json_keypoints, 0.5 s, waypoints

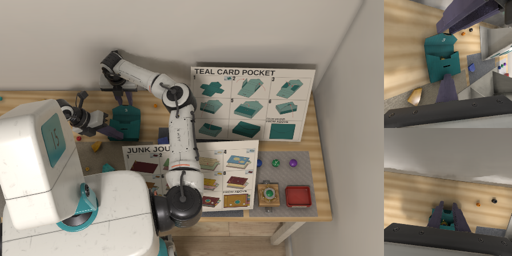R 586 -105 851, 2 -1 -100, -22 -98 0, 28. L 451 -63 840, -9 -57 -82, -17 -80 57, 0. Base. Camera -191 -219 2151, 43 -8 -90, -20 -98 -1
{"right": {"points": [583.2, -104.4, 970.9, 590.9, -81.8, 850.9, 580.5, -128.6, 850.9]}, "left": {"points": [462.5, 5.2, 937.8, 449.7, -70.7, 845.3, 453.0, -54.7, 833.8]}, "base": [0.0, 0.0, 0.000]}

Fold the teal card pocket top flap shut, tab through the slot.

{"right": {"points": [567.7, -101.3, 941.8, 572.1, -76.9, 822.0, 561.7, -123.7, 821.6]}, "left": {"points": [462.3, 5.4, 931.8, 449.5, -69.6, 838.4, 452.9, -53.1, 826.9]}}
